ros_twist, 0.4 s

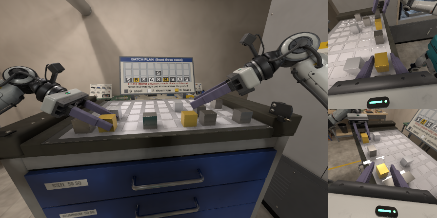R 547 -103 344, 31 76 -57, 93 -38 0, 60. L 513 198 278, 13 -82 -56, -99 -15 0, 60. Base. Head 2 19. Camera 163 2 448, 95 3 -32, 3 -100 0

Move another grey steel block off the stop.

right_twist: {linear: {x: -0.004, y: 0.040, z: -0.005}, angular: {x: 0.00, y: 0.00, z: -0.23}}
right_gripper: {position: 0.060}
left_twist: {linear: {x: 0.002, y: 0.006, z: 0.071}, angular: {x: 0.01, y: 0.00, z: 0.04}}
left_gripper: {position: 0.060}
cmd_vel: {linear: {x: 0.000, y: 0.000}, angular: {z: 0.000}}
head: {pan: 0.00, tilt: 0.00}
